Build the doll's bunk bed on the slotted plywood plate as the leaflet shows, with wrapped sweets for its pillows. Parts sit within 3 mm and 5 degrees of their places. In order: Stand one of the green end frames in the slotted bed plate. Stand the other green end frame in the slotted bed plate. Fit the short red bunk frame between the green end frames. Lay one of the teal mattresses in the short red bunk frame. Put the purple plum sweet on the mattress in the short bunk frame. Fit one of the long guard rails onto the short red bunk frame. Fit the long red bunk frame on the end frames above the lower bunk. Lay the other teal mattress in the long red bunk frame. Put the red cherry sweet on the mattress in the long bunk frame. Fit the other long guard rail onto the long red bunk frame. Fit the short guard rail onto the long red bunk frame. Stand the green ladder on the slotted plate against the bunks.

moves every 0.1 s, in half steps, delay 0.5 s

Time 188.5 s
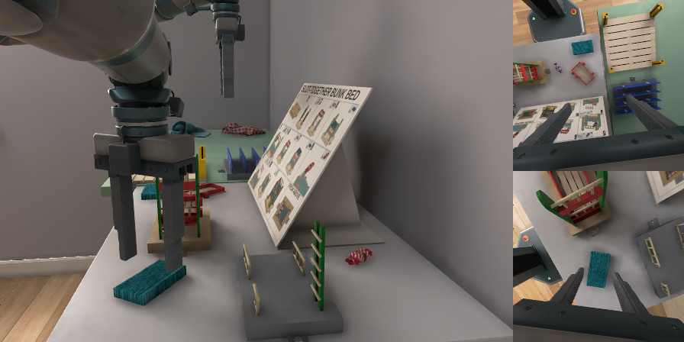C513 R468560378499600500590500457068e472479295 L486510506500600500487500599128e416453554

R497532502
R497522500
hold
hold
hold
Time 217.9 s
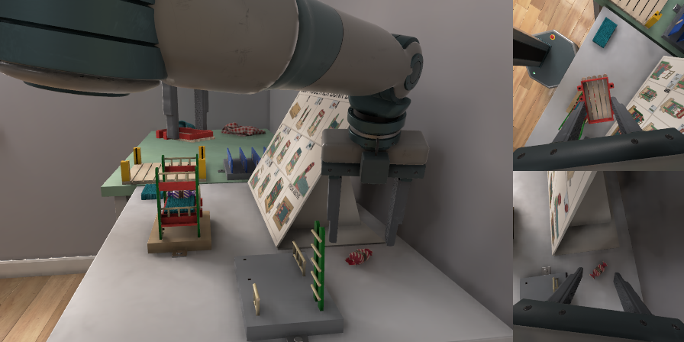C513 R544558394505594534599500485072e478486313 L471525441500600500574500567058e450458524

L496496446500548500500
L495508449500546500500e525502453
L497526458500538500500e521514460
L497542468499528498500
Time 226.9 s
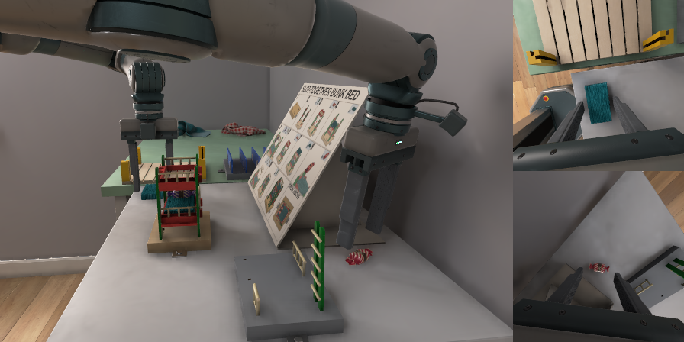C513 R544559398488598513428500430072e483480339 L441566489500600500599500513068e402480562

L499498498500500500497
hold
L499498498500500500497
hold
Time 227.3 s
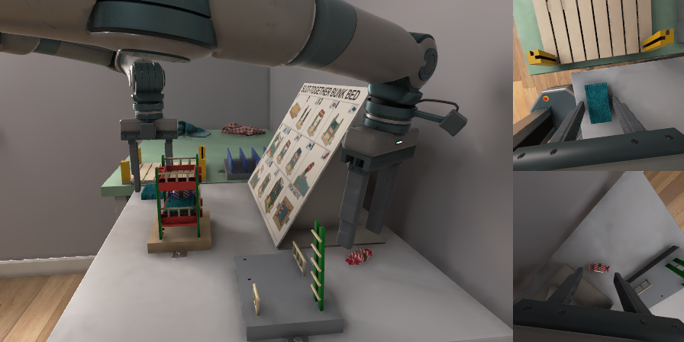C513 R544559398488598513428500430072e483481339 L441566489500600500599500513061e402480562

L499498498500500500497
hold
L499498498500500500497
hold
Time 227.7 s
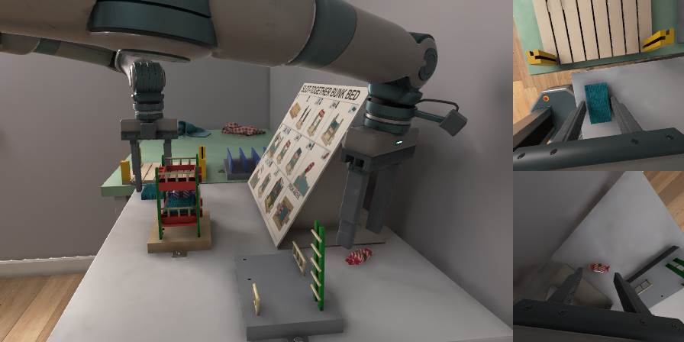C513 R544559398488598513428500430072e483481339 L441566489500600500599500513055e402480562

L499498498500500500497
hold
L499488498
L499472498502500499497
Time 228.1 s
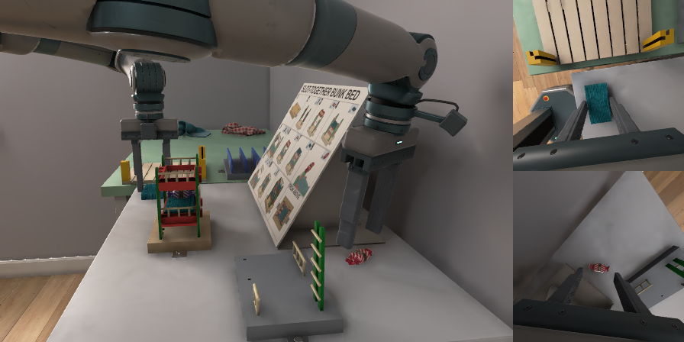C513 R544559398488598513428500430072e483481339 L441566489500600500599500513050e402480562

L499448496
L500422490
L505408479500500500500
L513404466e539456486
L522412445e566458475
L532422425e593462458
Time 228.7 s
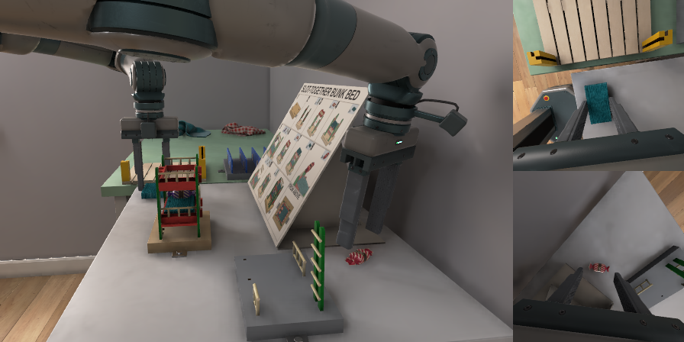C513 R544559398488598513428500430072e483481339 L441563489500600500599500513049e401479562

L540430408e613468441
Re500504510 L545434394e626466425
L549434386
L549434383
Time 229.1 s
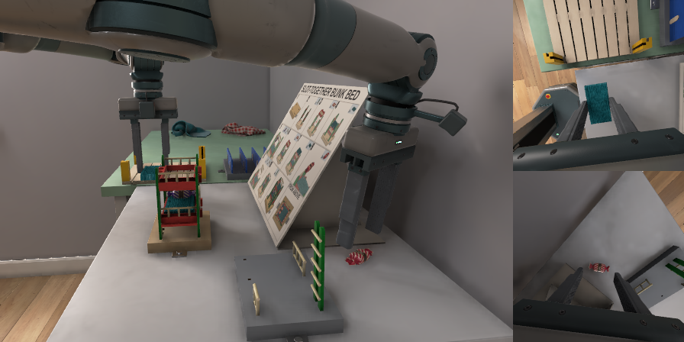C513 R544559398488598513428500430072e483480339 L443550486500600500599500513049e406473561

L550434381
L550434381
L550434381
L551434382
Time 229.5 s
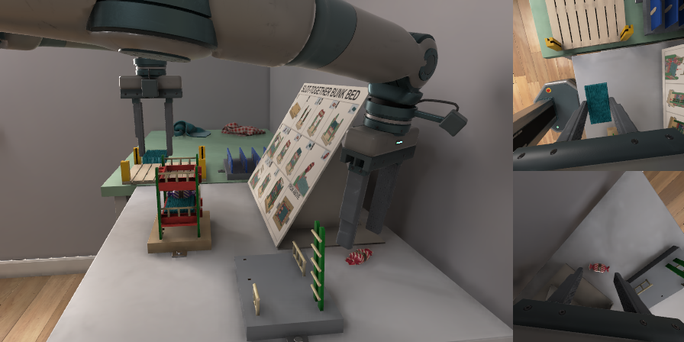C513 R544559398488598513428500430072e483480339 L449539472500600500599500513049e425467550

L549438386e575454395
L546444393
L540460405
L533482419
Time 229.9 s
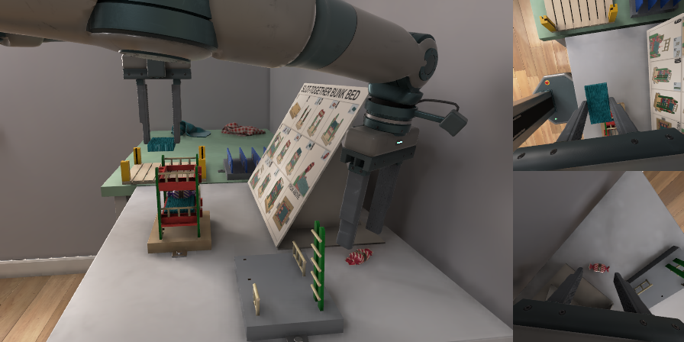C513 R544559397488598513428500430072e483481339 L459528451500600501599500513049e442460533

L524512438
L515546460
L508568477
L503578490
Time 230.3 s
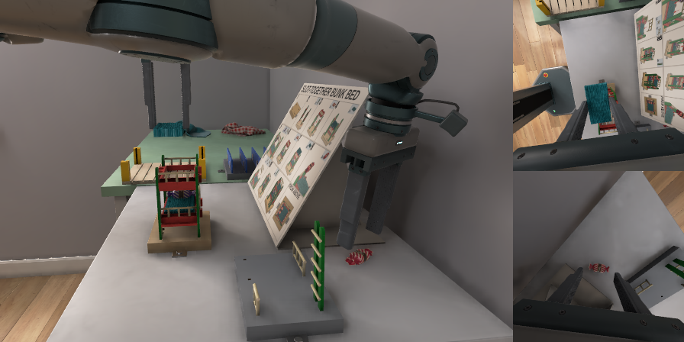C513 R544559397488598513428500430072e483481339 L466519435500600501599500513049e454453516

L499570496499502498500
L496556498
L497536500
hold
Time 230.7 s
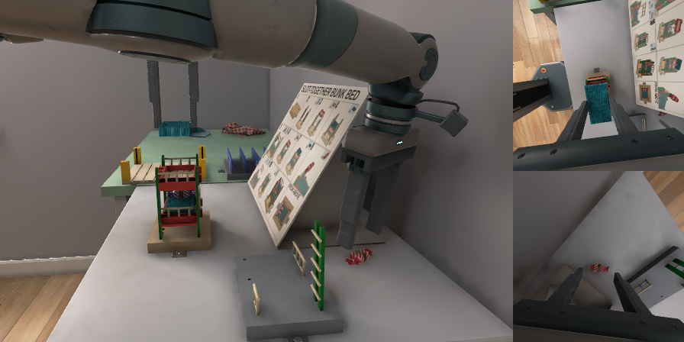C513 R544559397488598513428500430072e483481339 L470524425499600501599500513049e458456508

hold
hold
hold
hold
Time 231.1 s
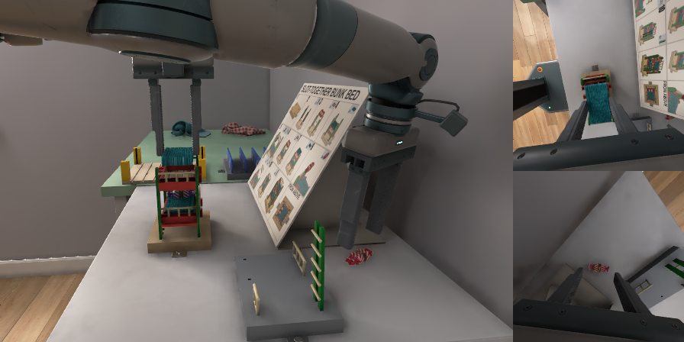C513 R544559397488598513428500430072e483481339 L470533425500600500599500513049e459463508

hold
hold
hold
hold
R496510498 L497508502
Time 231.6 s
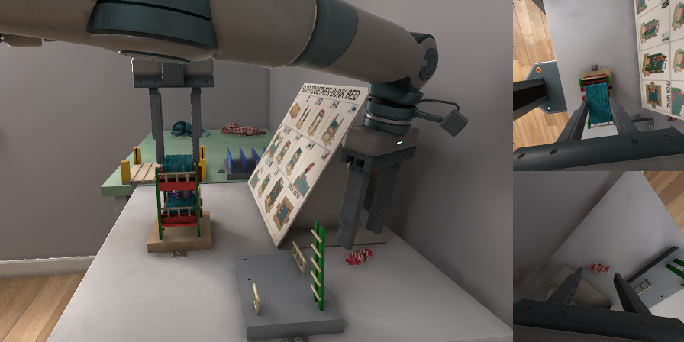C513 R544559397488598513428500430072e483481339 L470535425500600500599500513049e459464508

R498522497500502500500 L497516502
R498536497 L497520502
R499540498 L498518501
R497534500 L498512501
R497524500
hold
L497498500
R497500500
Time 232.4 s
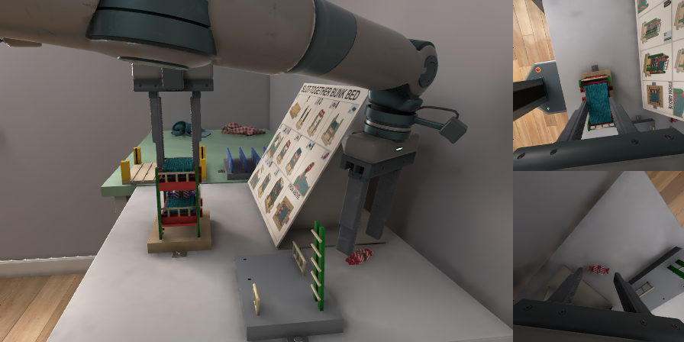C513 R544564397488598513428500431072e483483340 L470537425500600500599500513049e459466509

R497498500500500500497 L497498500500500500511
R497498500
R497498500500500500497
hold
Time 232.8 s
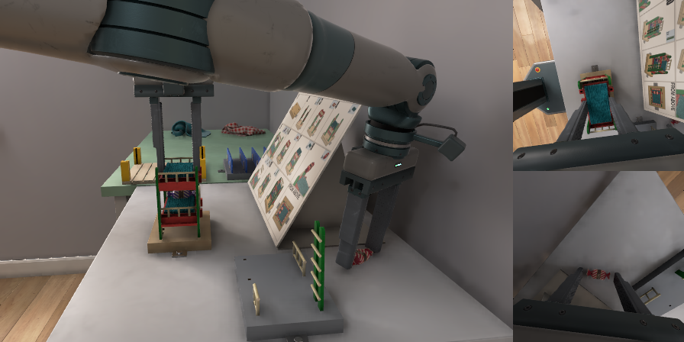C513 R544567397488598513428500431072e483485341 L470538425500600500599500513049e459466509

R497498500500500500497
hold
R497498500500500500497
hold
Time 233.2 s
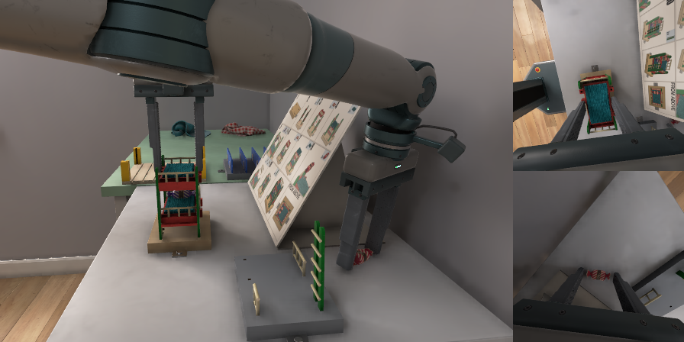C513 R544567397488598513428500431066e483485341 L470538425500600500599500513060e459466509

R497496500500500500497
hold
R497496500500500500497
hold
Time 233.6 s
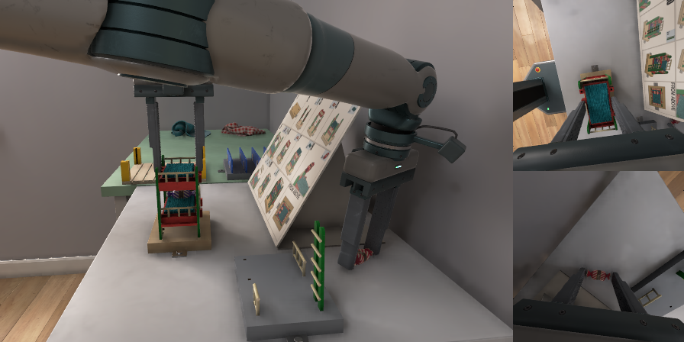C513 R544567397488598513428500431060e483485341 L470538425500600500599500513060e459466509

R496498501500500500497
hold
R496496498 L498496501
R493488490500496500500 L498482501
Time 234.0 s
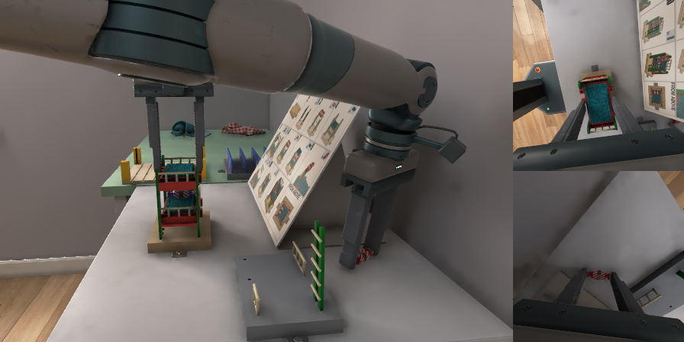C513 R544567397488598513428500431055e483485341 L470538425500600500599500513060e459466509

R489476478500492500500 L498464504
R479466461502480499500 L491450514
R468460449502470499500 L483444532e482464533
R455456448500458500500 L474454556e468468558
R446452460500452500500 L466464579
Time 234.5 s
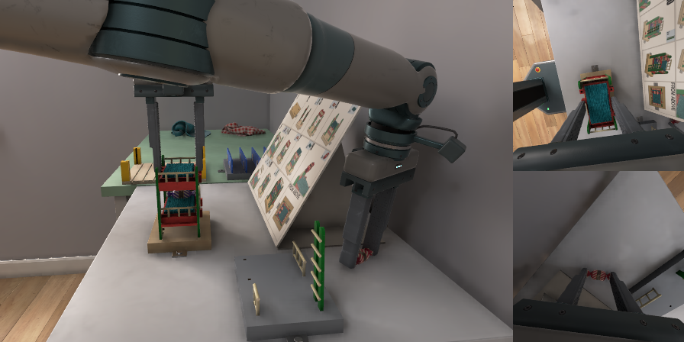C513 R544567397487598513428500431054e483485341 L470538425500600500599500513060e459466509

R441450473500450500500 L456478603
R439450487500448500500e498468462 L449484618
R439450497498448501500 L445488628
R437450506500448503500 L444490631
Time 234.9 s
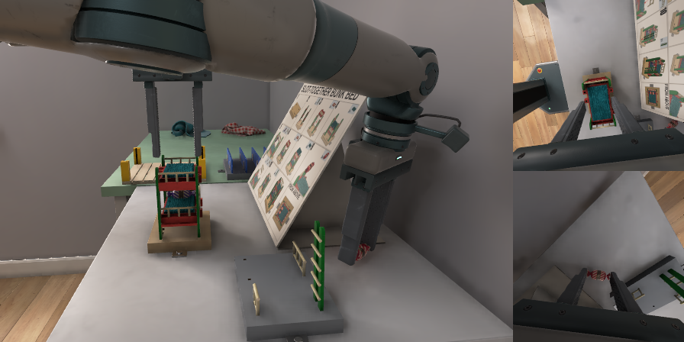C513 R540562390486598511438500421054e483482331 L468530429500600500599500512060e456461513

R436452514500448503500 L444492631e388500615
R435452519501448502500 L443492630
R436454524500448500500 L442492628
R437454528500448500500 L442492625
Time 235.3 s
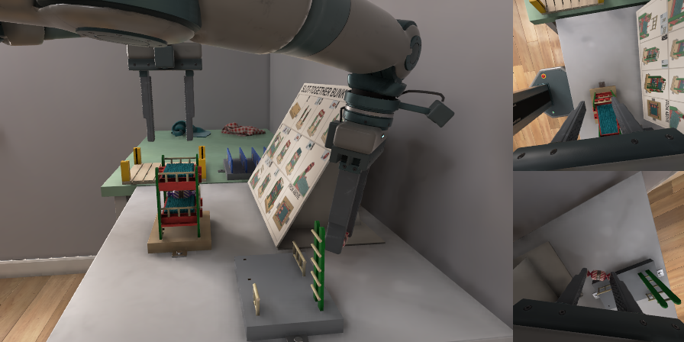C513 R530553387484599506466500406054e482476322 L460527449500600500599500513060e445459530

R437456533500448500500 L450492615
R435458537501448502500 L458494599
R436460538501448502500 L468494575
R436462541500448503500 L476496552
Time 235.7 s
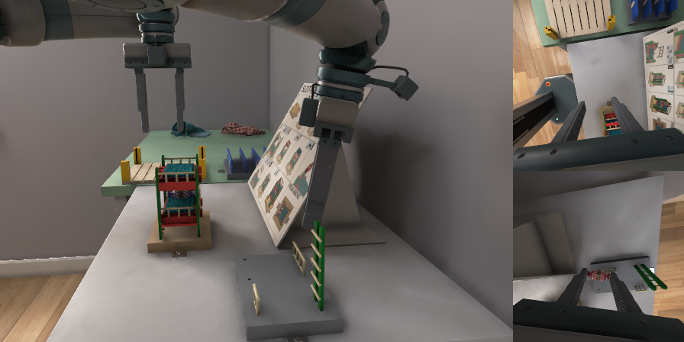C513 R520546390483599501495500400054e482471321 L452526470500600499599500512060e426460549

R437464543498448501500 L484496529
R438464544500450500500 L492498513
R439466546500450500500
R438468547501448502500
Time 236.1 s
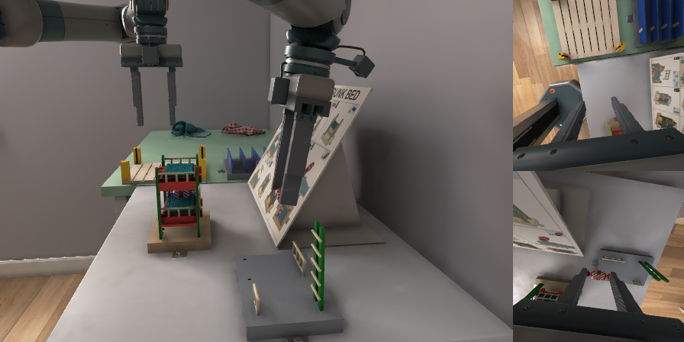C513 R512540396484599497520500402054e482468323 L446525485500600499599500513060e406461560

R439472549501448502500
R439474549501448502500
R441476548500450500500
R442480546500448500500
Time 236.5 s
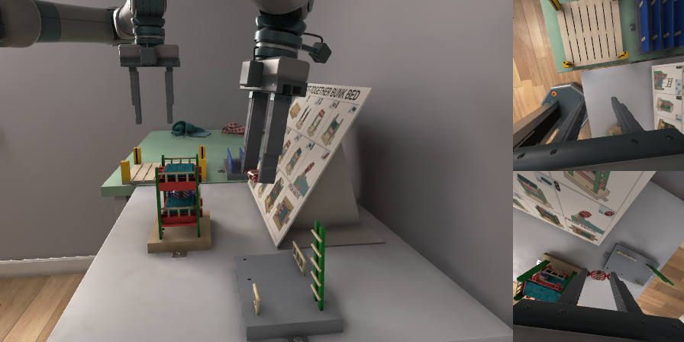C513 R502534403485599492547500412054e483464328 L444525489500600500599500512060e402462562

R444482545500448500500
R444486545501448502500
R445490544501448502500
R447492543501450502500
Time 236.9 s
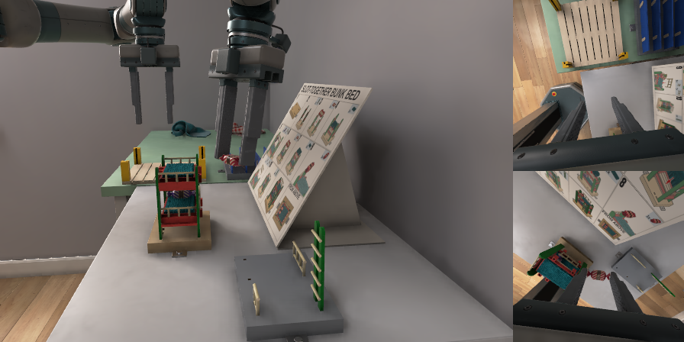C513 R493530411488599488570500429054e484462336 L444525489500600500599500513060e402462562

R449496542500450500500
R450498541500448500500
R452504537500448500500
R456508534500448500500
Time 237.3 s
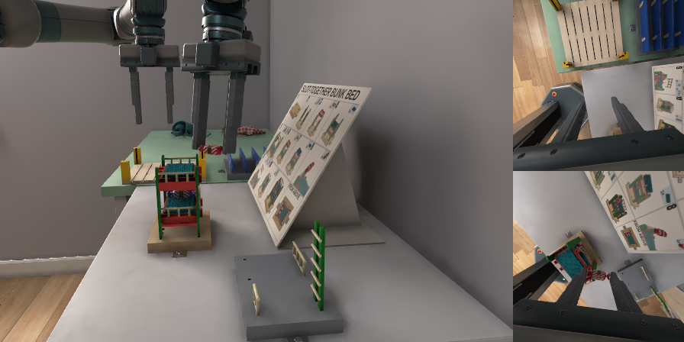C513 R483528420492599485590500456054e484460344 L444525489500600500599500513060e402462562

R458514528500452500500
R464518521500458500500
R472518515502466499500
R480518510503474500500
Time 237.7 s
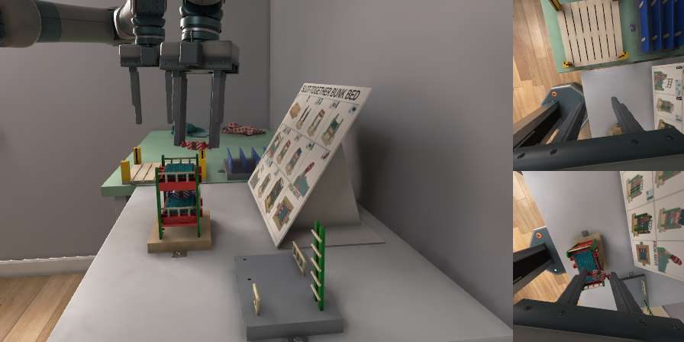C513 R476528427497598483599500483054e484460353 L444525489500600500599500513060e402462562

R486518505501482502500
R491520501
R494514499500494500500
R497508500
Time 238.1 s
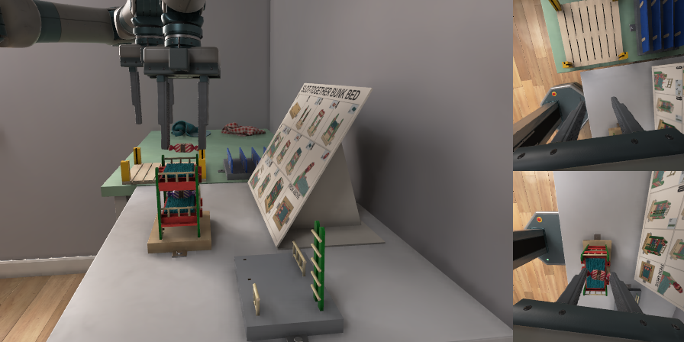C513 R470531431501598483600500506054e483462358 L444525489500600500599500513060e402462562

hold
hold
hold
hold
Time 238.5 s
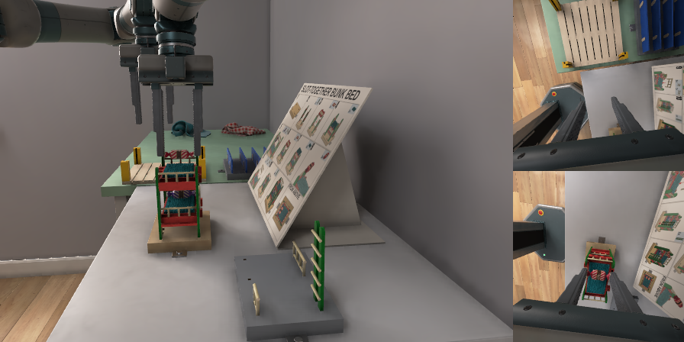C513 R469534432501599483599501512054e483464359 L444525489500600500599500512060e402462562

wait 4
R498502497 L499496496
R499508498
R499510498
R499510498
hold
R497502500499500498510
